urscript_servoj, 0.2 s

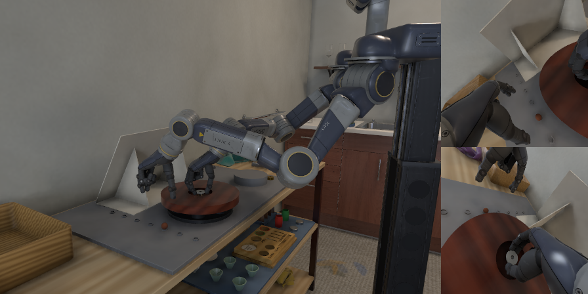R joints -7 53 -61 61 21 -63 41, 568 117 84, 0 0 -100, 93 36 0, 26, tips 15 26 124, 23 66 125, 6 67 125, -10 41 59, -22 41 53. L joints 36 51 -38 64 42 -71 -21, 642 300 137, 0 0 -100, -95 32 0, 92, tips 15 7 124, 24 -101 126, 6 -101 125, -10 -40 66, -22 -39 60. Torso joints 651. Base. Camera 269 1132 455, 22 -96 -20, -97 -22 1
servoj([-0.1186, 0.9264, -1.0714, 1.0713, 0.3704, -1.0994, 0.7182]) # right
rq_move(186) # right
set_thumb([0.015, 0.026, 0.124]) # right
set_index([0.023, 0.066, 0.125]) # right
set_middle([0.006, 0.067, 0.125]) # right
set_ring([-0.010, 0.041, 0.059]) # right
set_little([-0.022, 0.041, 0.053]) # right
servoj([0.6323, 0.8841, -0.6554, 1.1113, 0.7376, -1.2364, -0.3654]) # left
rq_move(10) # left
set_thumb([0.015, 0.007, 0.124]) # left
set_index([0.024, -0.101, 0.126]) # left
set_middle([0.006, -0.101, 0.125]) # left
set_ring([-0.010, -0.040, 0.066]) # left
set_little([-0.022, -0.039, 0.060]) # left
set_torso([0.651])
set_base([0.000, 0.000, 0.0000])

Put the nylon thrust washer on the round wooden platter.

servoj([-0.1201, 0.9233, -1.0720, 1.0659, 0.3679, -1.0929, 0.7188]) # right
rq_move(225) # right
set_thumb([0.015, 0.031, 0.123]) # right
set_index([0.023, 0.065, 0.124]) # right
set_middle([0.006, 0.063, 0.124]) # right
set_ring([-0.010, 0.042, 0.059]) # right
set_little([-0.021, 0.040, 0.054]) # right
rq_move(9) # left
set_index([0.024, -0.100, 0.126]) # left
set_ring([-0.010, -0.041, 0.066]) # left
set_little([-0.021, -0.039, 0.059]) # left
set_base([0.000, 0.000, 0.0002])
